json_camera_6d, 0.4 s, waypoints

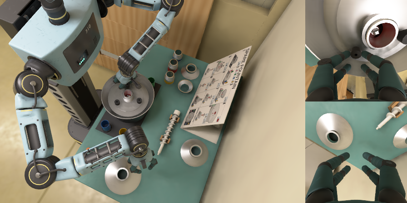R -38 258 950, 7 60 79, 94 -30 14, 29, tips 18 -22 131, 19 23 131, -19 22 131, -19 -22 131. L -135 -98 1139, -18 23 96, -73 62 -29, 23, tips 18 19 131, 19 -20 131, -19 -20 131, -19 20 131. Base. Camera 1143, 1 -41 -91
{"right": {"position": [-0.038, 0.258, 0.950], "rotation": [-0.324, -0.739, 0.591, 0.943, -0.299, 0.144], "gripper": 0.029, "thumb": [0.018, -0.022, 0.131], "index": [0.019, 0.023, 0.131], "middle": [-0.019, 0.022, 0.131], "ring": [-0.019, -0.022, 0.131]}, "left": {"position": [-0.135, -0.098, 1.139], "rotation": [0.658, 0.750, -0.060, -0.731, 0.618, -0.290], "gripper": 0.023, "thumb": [0.018, 0.019, 0.131], "index": [0.019, -0.020, 0.131], "middle": [-0.019, -0.020, 0.131], "ring": [-0.019, 0.020, 0.131]}, "base": [0.000, 0.000, 0.000]}

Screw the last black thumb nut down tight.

{"right": {"position": [-0.038, 0.258, 0.950], "rotation": [-0.328, -0.737, 0.592, 0.942, -0.304, 0.143], "gripper": 0.029, "thumb": [0.019, -0.021, 0.130], "index": [0.019, 0.022, 0.131], "middle": [-0.019, 0.022, 0.131], "ring": [-0.019, -0.022, 0.131]}, "left": {"position": [-0.135, -0.098, 1.139], "rotation": [0.658, 0.751, -0.060, -0.731, 0.618, -0.290], "gripper": 0.000, "thumb": [0.018, 0.003, 0.125], "index": [0.019, 0.004, 0.121], "middle": [-0.019, 0.004, 0.121], "ring": [-0.019, -0.004, 0.121]}, "base": [0.000, 0.000, 0.000]}
